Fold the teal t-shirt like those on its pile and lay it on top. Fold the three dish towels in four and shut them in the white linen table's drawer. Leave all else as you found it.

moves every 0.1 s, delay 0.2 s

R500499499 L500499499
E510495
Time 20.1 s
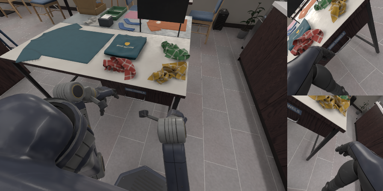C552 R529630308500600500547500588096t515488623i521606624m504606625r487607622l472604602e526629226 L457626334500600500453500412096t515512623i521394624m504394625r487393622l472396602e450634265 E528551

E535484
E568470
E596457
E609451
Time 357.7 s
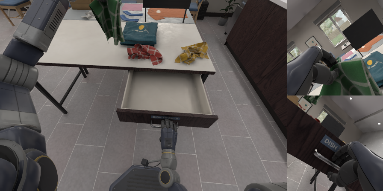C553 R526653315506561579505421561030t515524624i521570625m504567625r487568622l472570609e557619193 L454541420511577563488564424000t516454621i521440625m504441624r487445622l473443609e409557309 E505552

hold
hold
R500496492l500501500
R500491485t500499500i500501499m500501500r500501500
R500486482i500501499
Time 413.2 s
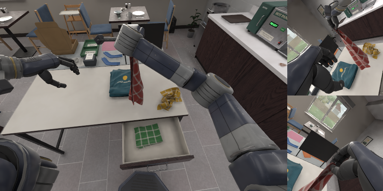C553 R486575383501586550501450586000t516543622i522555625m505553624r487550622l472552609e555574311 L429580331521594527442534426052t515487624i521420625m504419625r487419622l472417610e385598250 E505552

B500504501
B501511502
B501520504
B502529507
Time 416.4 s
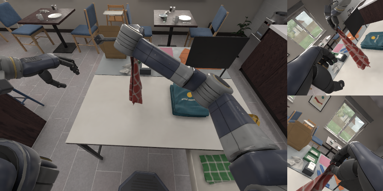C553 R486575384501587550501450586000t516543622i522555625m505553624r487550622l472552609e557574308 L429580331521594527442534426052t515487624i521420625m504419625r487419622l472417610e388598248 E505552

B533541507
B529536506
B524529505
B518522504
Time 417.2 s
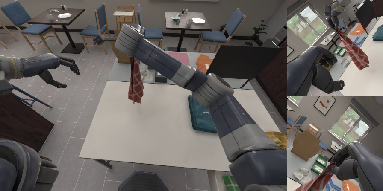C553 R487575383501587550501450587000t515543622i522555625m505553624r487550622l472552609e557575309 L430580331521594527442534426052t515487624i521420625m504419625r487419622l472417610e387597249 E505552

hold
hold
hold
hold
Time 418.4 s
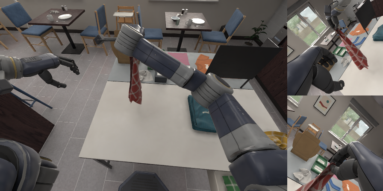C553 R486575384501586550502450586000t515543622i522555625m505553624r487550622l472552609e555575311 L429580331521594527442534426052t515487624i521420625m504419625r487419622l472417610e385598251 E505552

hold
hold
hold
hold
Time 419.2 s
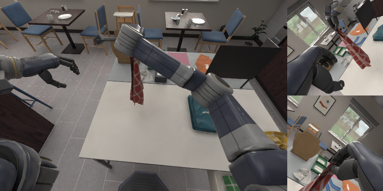C553 R486575384501587550501450587000t515543622i522555625m505553624r487550622l472552609e555574311 L429580331521594527442534426052t515487624i521420625m504419625r487419622l472417610e385598250 E505552

hold
hold
hold
hold
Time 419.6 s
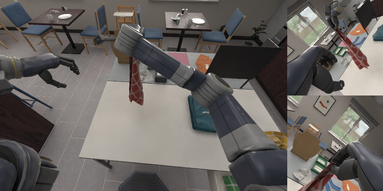C553 R486575383501587550501450586000t515543622i522555625m505553624r487550622l472552609e555574311 L429580331521594527442534426052t515487624i521420625m504419625r487419622l472417610e385598250 E505552

hold
hold
hold
hold
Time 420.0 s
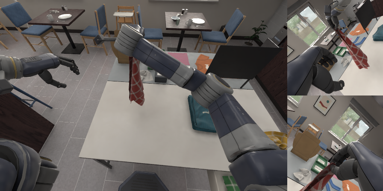C553 R486575383501587550501450587000t515543622i522555625m505553624r487550622l472552609e555574311 L429580331521594527442534426052t515487624i521420625m504419625r487419622l472417610e385598250 E505552

hold
hold
hold
hold
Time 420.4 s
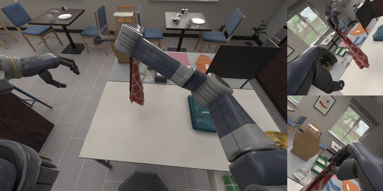C553 R486575383501587550501450586000t515543622i522555625m505553624r487550622l472552609e555574311 L429580331521594527442534426052t515487624i521420625m504419625r487419622l472417610e385598250 E505552

hold
hold
hold
hold
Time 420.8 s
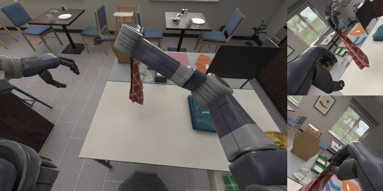C553 R486575383501587550501450587000t515543622i522555625m505553624r487550622l472552609e555574311 L429580331521594527442534426052t515487624i521420625m504419625r487419622l472417610e385598250 E505552

hold
hold
hold
hold
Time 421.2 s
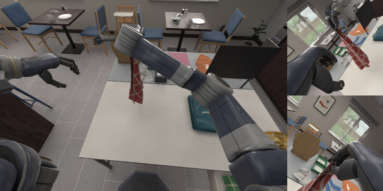C553 R486575383501587550501450586000t515543622i522555625m505553624r487550622l472552609e555574311 L429580331521594527442534426052t515487624i521420625m504419625r487419622l472417610e385598250 E505552

hold
hold
hold
hold
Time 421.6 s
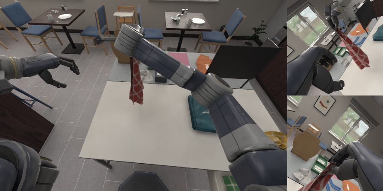C553 R486575383501587550501450587000t515543622i522555625m505553624r487550622l472552609e555574311 L429580331521594527442534426052t515487624i521420625m504419625r487419622l472417610e385598250 E505552

hold
hold
hold
hold
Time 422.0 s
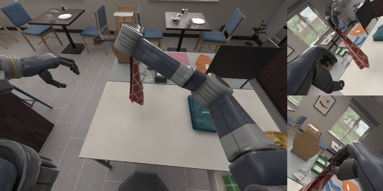C553 R486575383501587550501450587000t515543622i522555625m505553624r487550622l472552609e555574311 L429580331521594527442534426052t515487624i521420625m504419625r487419622l472417610e385598250 E505552

hold
hold
hold
hold
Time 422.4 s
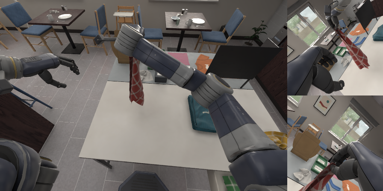C553 R486575383501587550501450586000t515543622i522555625m505553624r487550622l472552609e555574311 L429580331521594527442534426052t515487624i521420625m504419625r487419622l472417610e385598250 E505552

hold
hold
hold
hold
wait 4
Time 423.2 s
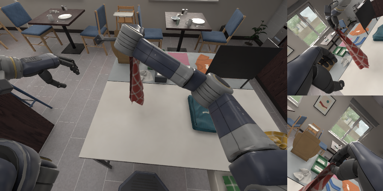C553 R486575383501587550501450586000t515543622i522555625m505553624r487550622l472552609e555574311 L429580331521594527442534426052t515487624i521420625m504419625r487419622l472417610e385598250 E505552

hold
hold
hold
hold
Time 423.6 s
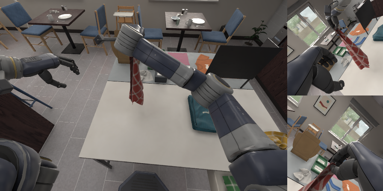C553 R486575383501587550501450587000t515543622i522555625m505553624r487550622l472552609e555574311 L429580331521594527442534426052t515487624i521420625m504419625r487419622l472417610e385598250 E505552

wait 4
L501501498
Re498501501 L501503498e500504501
L501505499e499506502
R501498498e497503501 L501507499e499508502
Re497503501 L502509499e500510501
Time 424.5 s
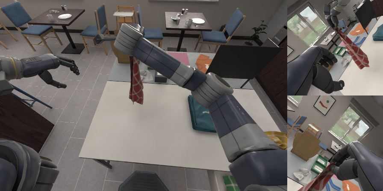C553 R486574383501587550501450587000t515543622i522555625m505553624r487550622l472552609e555574311 L429580331521594527442534426052t515487624i521420625m504419625r487419622l472417610e386597250 E505552

Re497505501 L502512498e500513501
Re496506502 L501514498e500515501
R502498498e496506502 L501515498e500516501
Re496506501 L501517499e500517501
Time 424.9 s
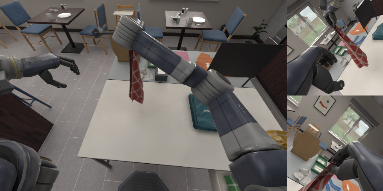C553 R486569383501587550501450587000t515543622i522555625m505553624r487550622l472552609e554570311 L429580331521594527442534426052t515487624i521420625m504419625r487419622l472417610e386597250 E505552

Re495507501 L501519499e500519501
Re495507501 L501519498e500520501
Re495507501 L501519498e500520501
Re494507501 L501520498e500521501
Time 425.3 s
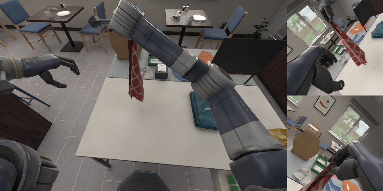C553 R486560383501587550501450587000t515543622i522555625m505553624r487550622l472552609e552566312 L429581332521594527442534426052t515487624i521420625m504419625r487419622l472417610e386597250 E505552

Re494507500 L501521499e500521501
Re494507500 L502521499e500521501
Re494507500 L502520498e500521501
Re494507499 L501519498e500520501
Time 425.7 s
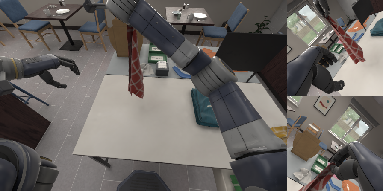C553 R486551383501587550501450587000t515543622i522555625m505553624r487550622l472552609e550560312 L429581332521594527442534426052t515487624i521420625m504419625r487419622l472417610e386597250 E505552

Re494507499 L501519499e500519501
Re494506499 L501518499e499518501
Re494506498 L501516498e498518502
Re494506498 L501514498e499516502
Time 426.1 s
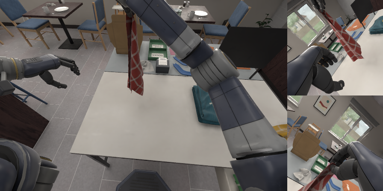C553 R486542384501587550501450587000t515543622i522555625m505553624r487550622l472552609e548554312 L429581332521594527442534426052t515487624i521420625m504419625r487419622l472417610e386597250 E505552

R501500499e495505498 L501512499e500513502
Re496504499 L501510499e500511501
Re497503499 L501509498e500509501
L502507498e500507501
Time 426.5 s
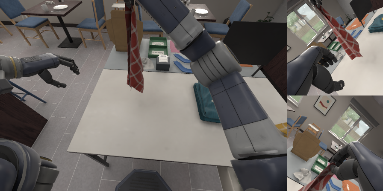C553 R486535384501587550501450587000t515543622i522555625m505553624r487550622l472552609e546549312 L429580332521594527442534426052t515487624i521420625m504419625r487419622l472417610e385597251 E505552

L502504499
L501501499
hold
R502500498
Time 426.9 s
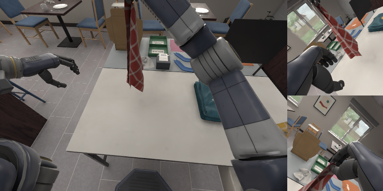C553 R486532384501587550501450587000t515543622i522555625m505553624r487550622l472552609e545547311 L429580332521594527442534426052t515487624i521420625m504419625r487419622l472417610e385597251 E505552

hold
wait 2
R506500499501502501500 L504503506499499498500
R512501500501504501500 L507507514498498495500i500501500m500501500r500501500l500501500
R519502502501506502500 L511510522496497492500
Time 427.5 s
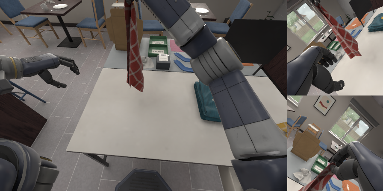C553 R486532384501586550502450586000t515543622i522555625m505553624r487550622l472552609e545547311 L429580332522594527443534426052t515487624i521420625m504419625r487419622l472417610e385598250 E505552

R524502503502508503500 L514512527496496490500t500498500
R525502503502508503500 L516515529496496489500t500499500
R524501502502508503500 L516515528495496488500e509509515
R524501501502509503500 L516515526495496489500m500501500e508507514
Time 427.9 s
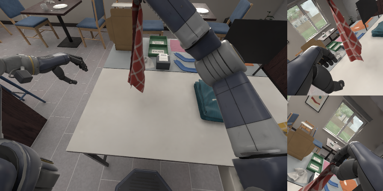C553 R495533385503585552512448585000t516543622i522555625m505553624r487550622l472552609e549549312 L434586342533592523451537421051t515486624i521420625m504420625r487420622l472418610e388600256 E505552

R524501501502509503500 L516514525496496489500t500499500r500501500l500501500
R524502502502508503500 L517515524496496489500t500495500i500503500m500501500
R524502503502508503500 L518516523496496489500t500499500i500501500
R524501503502509503500 L519516522496496489500
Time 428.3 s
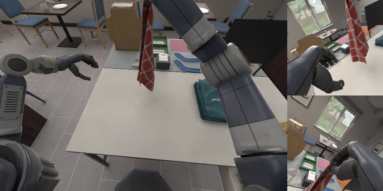C553 R504534387506584554524447581000t516543622i522555625m505553624r487550622l472552609e554551312 L441591353546587518461538416050t515486624i521420625m504421625r487420622l472418610e392604263 E505552

R523501502502509503500i498490496 L519515520495495489500t500501500m500501500r500501500
R523502501502509503500 L519515518495495489500
R523502501502508503500e510501499 L520516516496496488500i500501500e512509507
R522501502502508503500 L520517515496496488500e513510505
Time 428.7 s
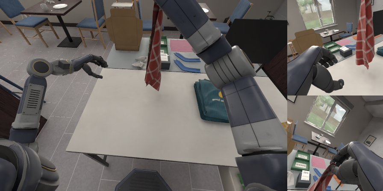C553 R515535389509583555538446575000t515543622i521555625m505553624r487550622l472552609e557553312 L450599365561578515475537411048t515484624i521422625m504422625r487421622l472419610e398609268 E505552

R522501502502508503500 L520517513495496489500
R522501502502508503500 L522517512495495489500
R522501502502508502500 L522517511495495488500
R522501502502507502500 L523517510495496488500
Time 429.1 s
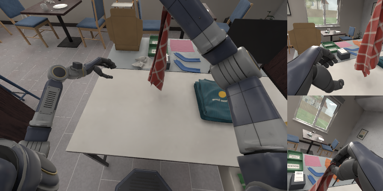C553 R524536390512582556550446568000t515543622i520555625m505553624r487550622l472552609e561553312 L459607372573567513486533407047t515484624i521422625m504422625r487421622l472419610e404613270 E505552

R522502502502507503500 L524517511495496488500
R522502502502507503500 L525518510495495488500
R521502502502508503500 L526518509495495488500
R521501502502508502500 L527518508495495488500
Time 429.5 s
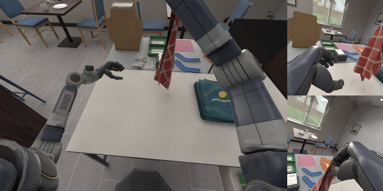C553 R534537392515581557559446560000t515543622i520555625m505553624r487550622l472552609e564555312 L470614377584553514498527404047t515484624i521422625m504422625r487422622l472419610e411618272 E505552

R521501502502507502500 L527518508495495488500e515506504
R520501501502507503500 L528518507495496488500
R520501501502508503500 L529519505495496488500
R520501502502508502500e504499499 L530519504495495488500
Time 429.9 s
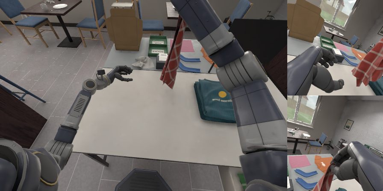C553 R543538394519580557567447551000t515543622i520555625m505553624r487550622l472552609e566556311 L481622382591538516510519402047t515484624i521422625m504422625r487422622l472419610e419622272 E505552

R520501502502507502500e505499499 L530518504495495488500
R519500501502507503500e504499499 L531518502495496488500
R518501501502507503500e502498500 L530519500495496489500
R515500501502506502500 L525516499496496491500
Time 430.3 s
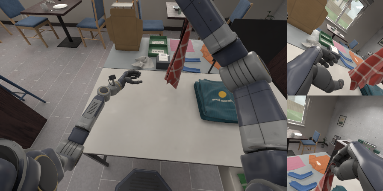C553 R551538395522579557575448542000t515543622i520555625m505553624r487550622l472552609e569556311 L495630384596522520518508402047t515484624i521422625m504422625r487422622l472419610e428625273 E505552

R510500500501504501500 L518511499497497493500
R505500499 L509505499
R501499499500501500500
hold
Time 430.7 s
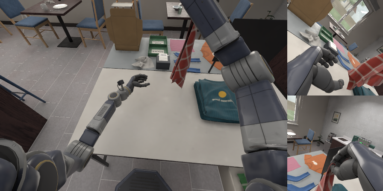C553 R557539396524578557579450535000t515543622i520555625m505553624r487550622l472552609e569555310 L505636384597511523523500403047t515484624i521422625m504422625r487422622l472419610e436628273 E505552

R499499498
hold
hold
R500500498 L500498499
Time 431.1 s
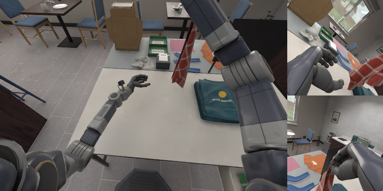C553 R557539396525578557579450534000t515543622i520555625m505553624r487550622l472552609e569555311 L505636385597511523523500403047t515484624i521422625m504422625r487422622l472419610e437628273 E505552

R499500498 L499498499
hold
hold
hold
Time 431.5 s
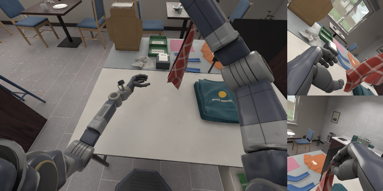C553 R557539396525578557579450534000t515543622i520555625m505553624r487550622l472552609e569556311 L504636385597511523523500403047t515484624i521422625m504422625r487422622l472419610e437628273 E505552

hold
hold
hold
hold
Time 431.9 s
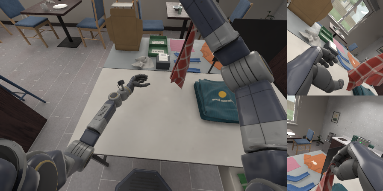C553 R557539396525578557579450534000t515543622i520555625m505553624r487550622l472552609e569556311 L504636385597511523523500403047t515484624i521422625m504422625r487422622l472419610e437628273 E505552

hold
hold
hold
hold
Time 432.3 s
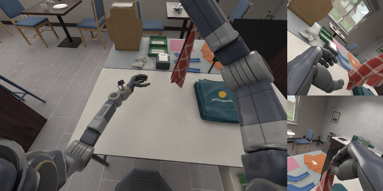C553 R557539396525578557579450534000t515543622i520555625m505553624r487550622l472552609e569556311 L504636385597511523523500403047t515484624i521422625m504422625r487422622l472419610e437628273 E505552

hold
hold
hold
hold
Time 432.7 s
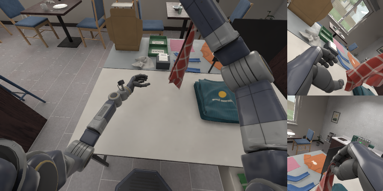C553 R557539396525578557579450534000t515543622i520555625m505553624r487550622l472552609e569556311 L504636385597511523523500403047t515484624i521422625m504422625r487422622l472419610e437628273 E505552

hold
hold
hold
hold
